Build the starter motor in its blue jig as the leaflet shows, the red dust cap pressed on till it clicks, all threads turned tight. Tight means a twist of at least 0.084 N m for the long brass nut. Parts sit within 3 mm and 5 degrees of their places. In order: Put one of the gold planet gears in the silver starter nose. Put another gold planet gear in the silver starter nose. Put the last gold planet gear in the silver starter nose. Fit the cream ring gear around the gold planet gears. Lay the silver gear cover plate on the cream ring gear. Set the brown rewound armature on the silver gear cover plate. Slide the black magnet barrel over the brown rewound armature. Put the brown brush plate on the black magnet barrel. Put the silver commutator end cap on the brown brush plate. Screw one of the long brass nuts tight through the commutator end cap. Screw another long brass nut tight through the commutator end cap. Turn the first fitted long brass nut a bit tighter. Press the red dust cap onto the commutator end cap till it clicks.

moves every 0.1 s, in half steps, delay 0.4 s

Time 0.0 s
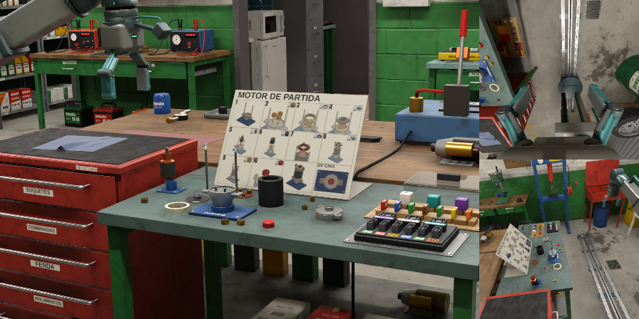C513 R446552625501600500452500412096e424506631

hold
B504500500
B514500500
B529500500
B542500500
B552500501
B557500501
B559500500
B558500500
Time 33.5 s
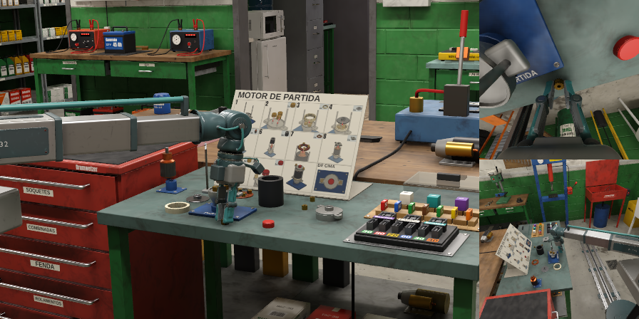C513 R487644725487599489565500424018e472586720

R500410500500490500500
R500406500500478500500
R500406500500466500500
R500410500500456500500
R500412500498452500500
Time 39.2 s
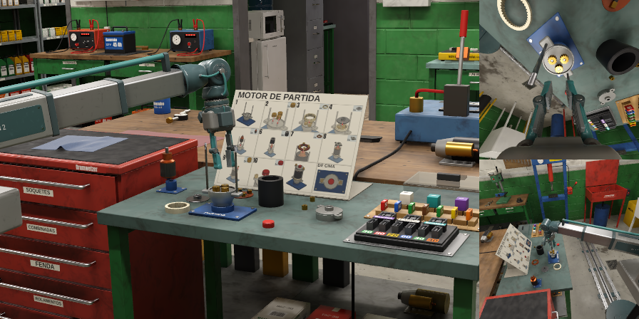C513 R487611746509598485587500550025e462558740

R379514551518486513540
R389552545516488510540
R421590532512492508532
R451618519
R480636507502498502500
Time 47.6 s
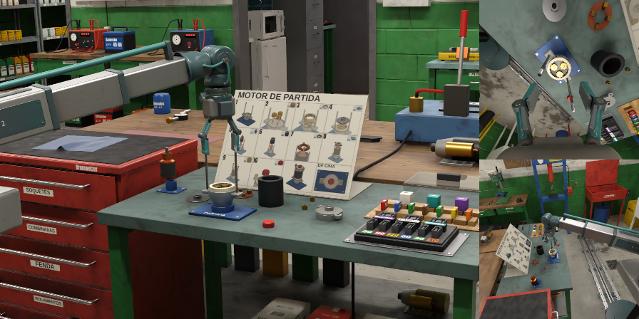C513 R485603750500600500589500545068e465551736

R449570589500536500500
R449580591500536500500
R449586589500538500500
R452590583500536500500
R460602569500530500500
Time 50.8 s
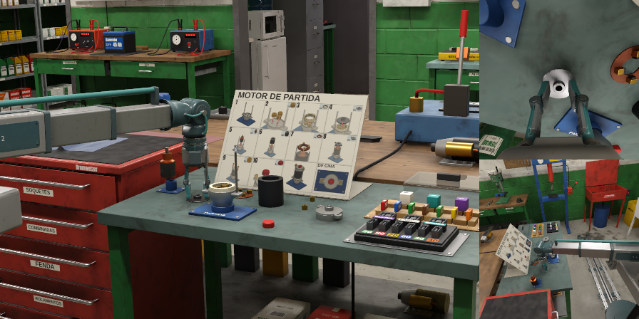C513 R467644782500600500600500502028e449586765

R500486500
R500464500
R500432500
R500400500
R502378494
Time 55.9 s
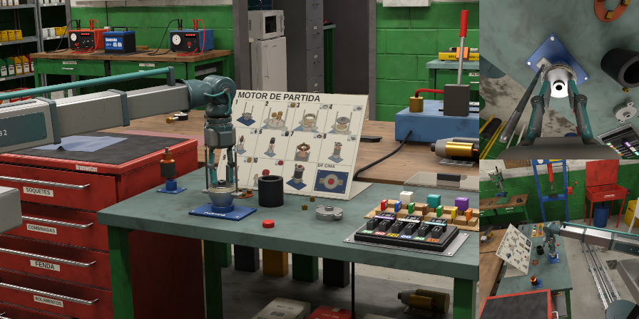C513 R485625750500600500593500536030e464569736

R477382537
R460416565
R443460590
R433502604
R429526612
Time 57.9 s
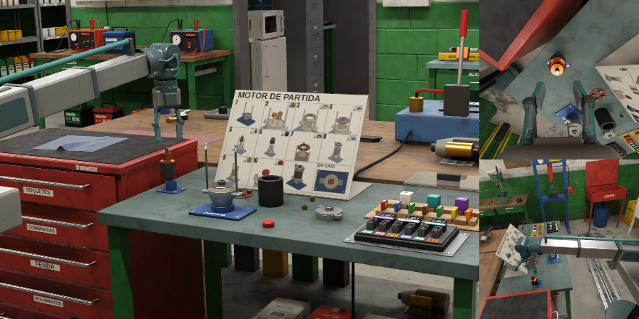C513 R446609812500600500593500536050e431555791

R500514500
R500528500
R500540500
R500544500
R500542500
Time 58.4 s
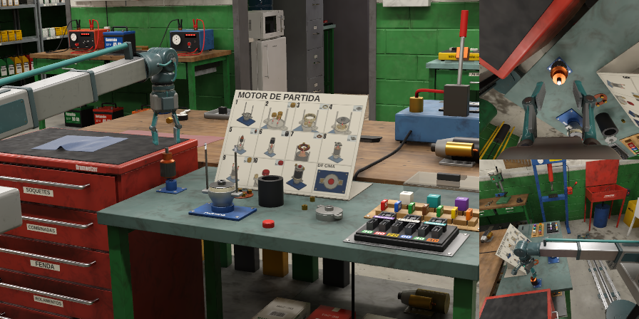C513 R444612814500600500593500536050e430558793

R500538500
R500526500
hold
hold
hold
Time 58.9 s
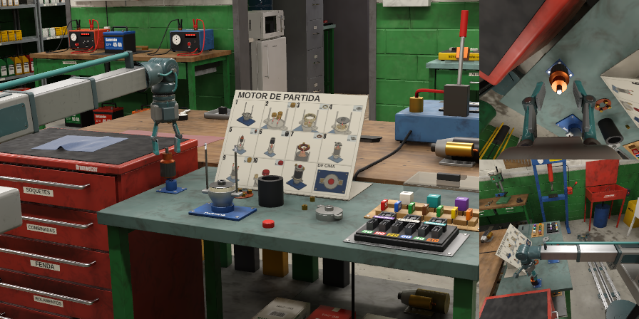C513 R444620814500600500593500536050e430564793

R500500500500500500460
R500500500500500500460
R500500500500500500460
R500500500500500500460
R500500500500500500465
hold
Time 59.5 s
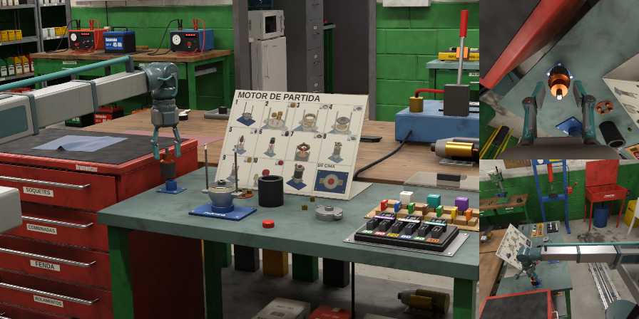C513 R444622814500600500593500536050e430567793

hold
hold
R500488500
R500468500
R500436500
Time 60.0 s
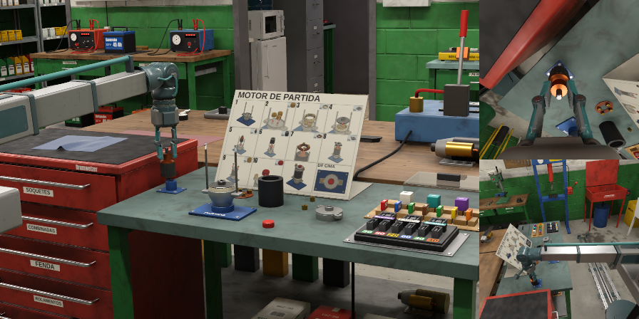C513 R444622814500600500593500536027e430567793

R500402498
R506380488
R519374471
R534386447
R548410423
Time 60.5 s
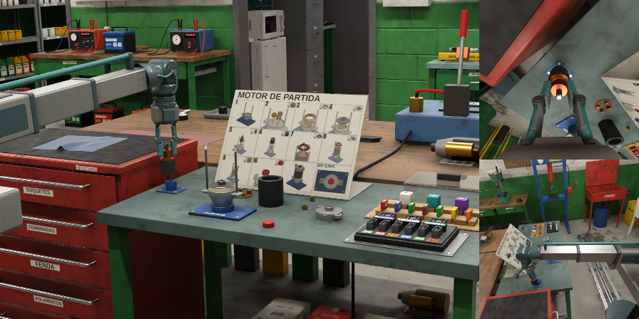C513 R445619814500600500593500536027e430563793

R559432406
R565446394
R567452390
R567454390
R569456390
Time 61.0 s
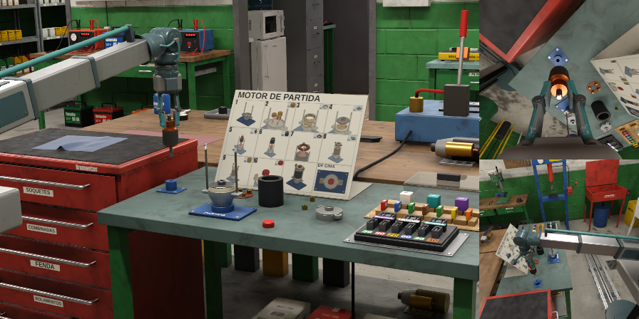C513 R449596807500600500593500536027e434544787

R569456390
R569456390
R569456390
R569458390
R569462388
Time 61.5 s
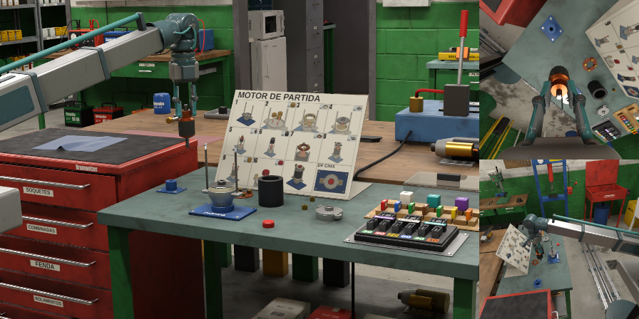C513 R463586785500600501593500536027e446535767

R563488396
R555530412
R538572439
R521600467
R508600486
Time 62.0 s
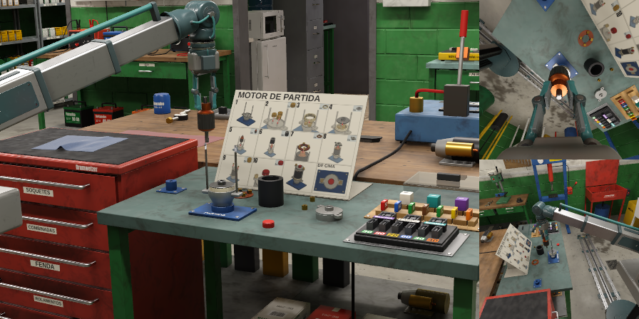C513 R477578762500600501593500536027e458528747

R502582496
R500554498
hold
hold
hold
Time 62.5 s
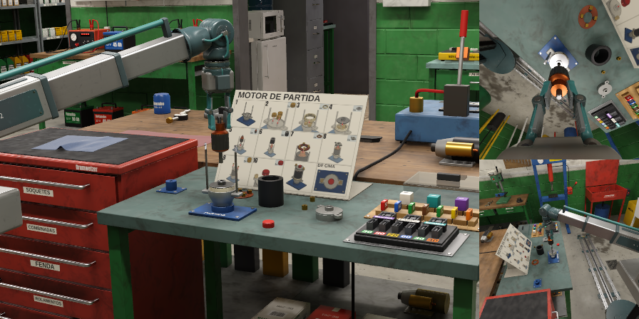C513 R485592750500600500593500536027e465540736

hold
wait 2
R498496500
hold
hold
R498504500
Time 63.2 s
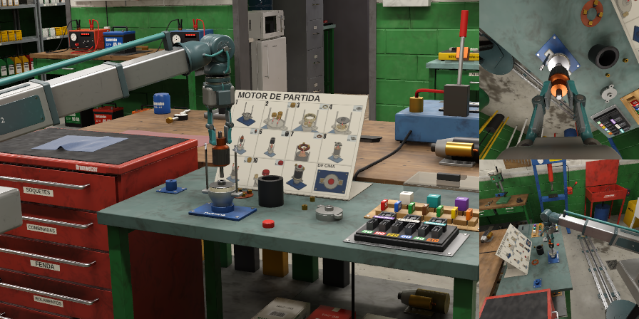C513 R485599750500600500593500536027e465547736

R498516500
R498526500
R498532498
R498534498
R500532500
R500522500
hold
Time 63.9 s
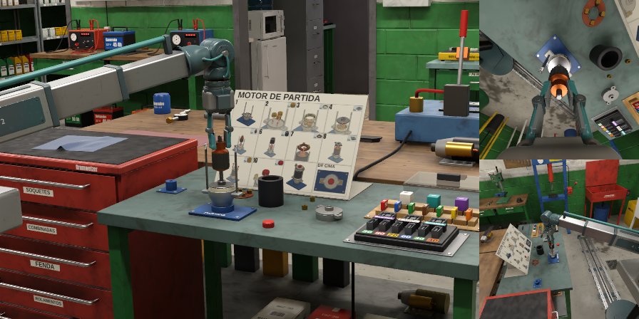C513 R485603750500600500593500536027e464549736

hold
hold
R500500500500500500513
hold
hold
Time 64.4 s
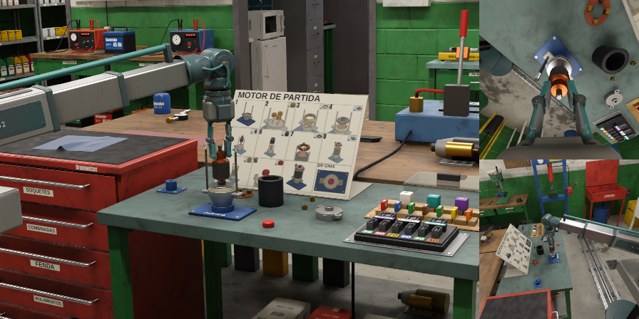C513 R485608750500600500593500536027e464555736

R500502500
hold
hold
R500488500500500500540
R500466500500500500540
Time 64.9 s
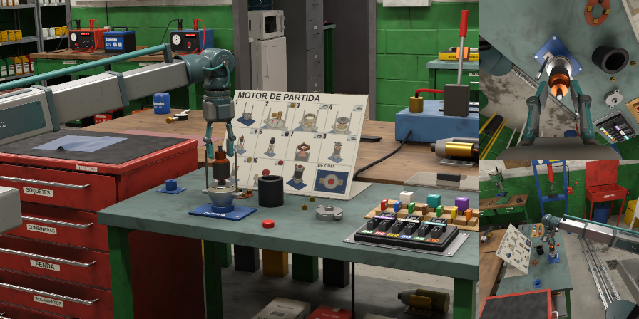C513 R485608750500600500593500536040e464555736

R504434502500500500540
R514406506500500500540
R535422519500498500538
R567470536500494500500
R591526549498492500500
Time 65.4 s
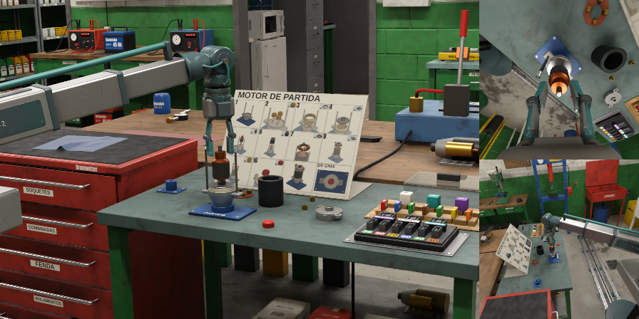C513 R485605750500600500593500536045e464553736

R604560555498492500500
R606576557500492500500
R604580555500492500500
R593590549500492500500
R573600538
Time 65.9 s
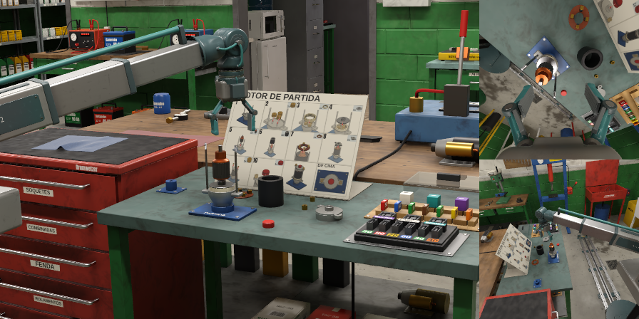C513 R496597755500600500592500539088e473544741

R547602525
R524586513
R508560504
R502534502
R500514500
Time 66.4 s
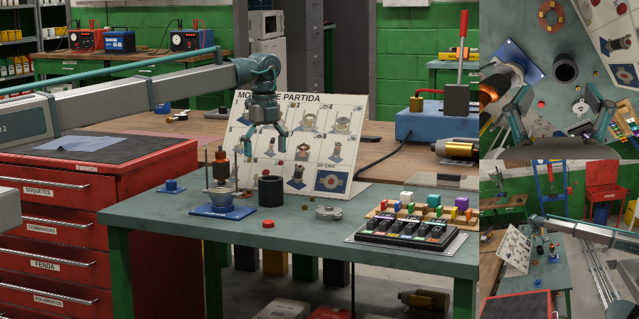C513 R514613765500600499590501543088e493559752

hold
hold
hold
R500512500
R500524500
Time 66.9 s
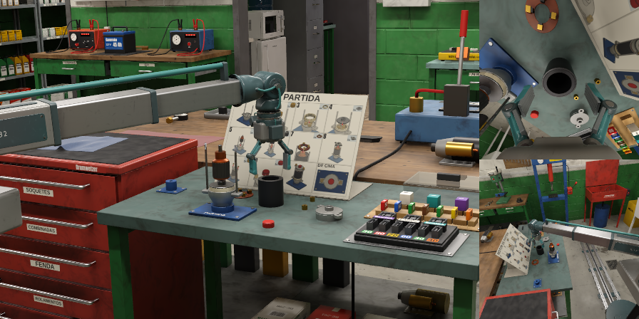C513 R517626767500600500590500543088e496570753

R500536500
R500540500
R498540500
R498534500
R500522500502498500500
R500512500
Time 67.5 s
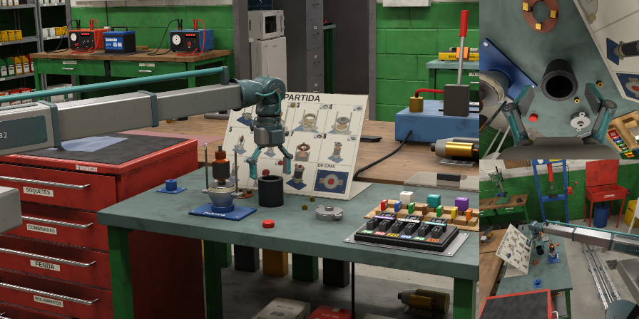C513 R517629766500600500590500543088e496572753

hold
R500502500500500500500
R500500500
R500500500500500500460
R500500500500500500460
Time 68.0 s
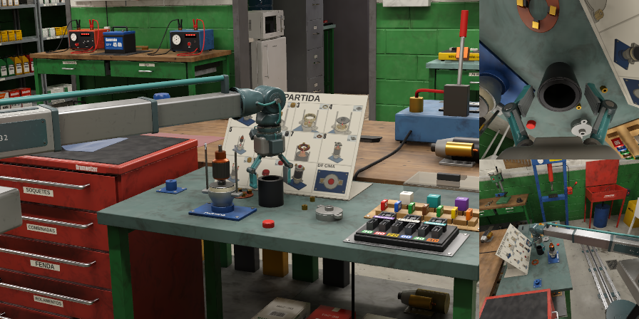C513 R517635766500600500590500544088e496578753

R500500500500500500460
hold
R500500500500500500460
R500500500500500500460
R500500500500500500490
R500500500500500500490
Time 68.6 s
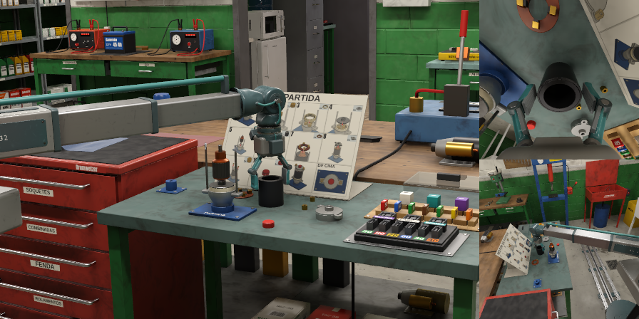C513 R517635766500600500590500544074e496578753

R500488500500500500490
R500466500
R500432500
R498396500
R498366500
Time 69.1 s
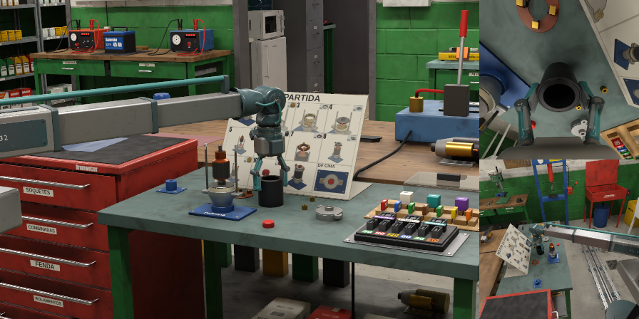C513 R517635766500600500590500544067e496578753

R498356498
R488354494
R474360485
R451374475
R425392460
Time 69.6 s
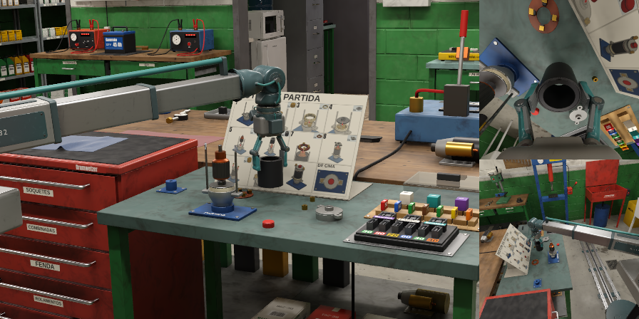C513 R517619767500600500590500544067e496566753

R403412449
R390428441
R388442441
R388454441
R409476451
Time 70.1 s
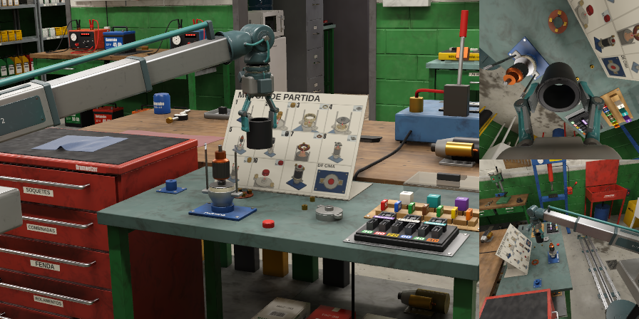C513 R509593762500600500590500544067e490542750

R441506468
R474522485
R492520496
hold
hold
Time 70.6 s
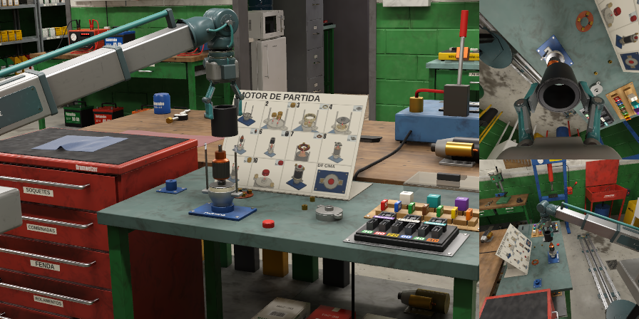C513 R487584751500600500590499544067e468533738

R500496500
hold
hold
hold
R498506500
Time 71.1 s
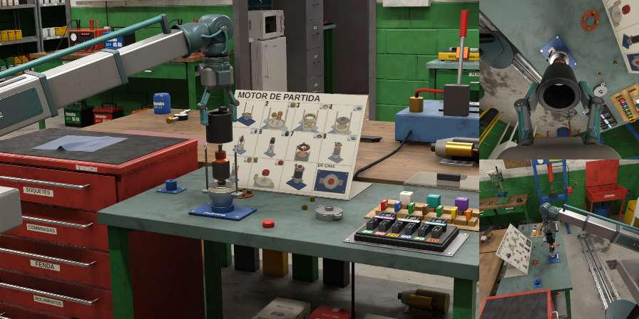C513 R485587749500600500590500544067e464536736

R498518500
R498536500
R500548500
R500556500
R500560498
R500560498
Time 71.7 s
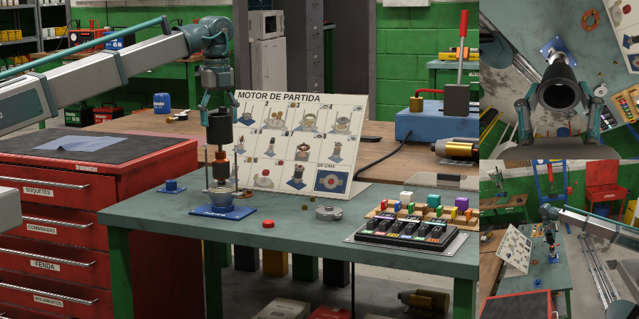C513 R485589750500600500590500544067e465538736

R500560498
R498562500
R498560500
R498556500
R500548500
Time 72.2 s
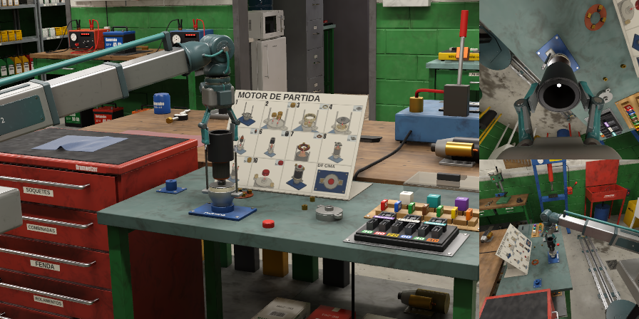C513 R485601750500600500590500544067e464548736

R500530500
hold
R498500500
hold
hold
